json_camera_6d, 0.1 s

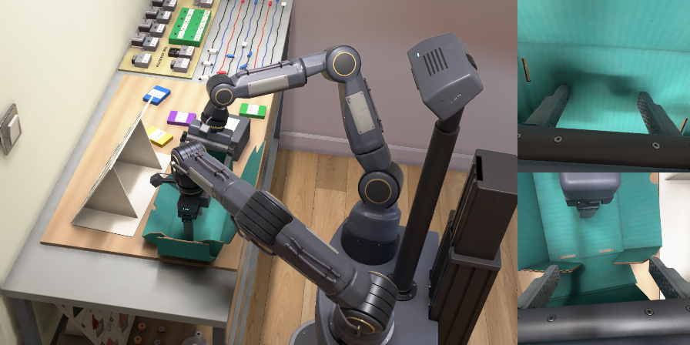R -151 -13 1845, -26 86 43, -96 -28 0, 110. L -167 132 1797, -1 75 66, 17 -65 74, 85. Base. Camera 1330, 6 -74 -67
{"right": {"position": [-0.151, -0.013, 1.845], "rotation": [-0.126, 0.416, -0.900, -0.959, -0.285, 0.002], "gripper": 0.110}, "left": {"position": [-0.167, 0.132, 1.797], "rotation": [-0.986, -0.118, 0.116, 0.165, -0.651, 0.741], "gripper": 0.085}, "base": [0.000, 0.000, 0.000]}

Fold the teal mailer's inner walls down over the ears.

{"right": {"position": [-0.153, -0.009, 1.849], "rotation": [-0.121, 0.423, -0.898, -0.954, -0.300, -0.013], "gripper": 0.110}, "left": {"position": [-0.165, 0.142, 1.805], "rotation": [-0.982, -0.116, 0.149, 0.189, -0.651, 0.736], "gripper": 0.085}, "base": [0.000, 0.000, 0.000]}
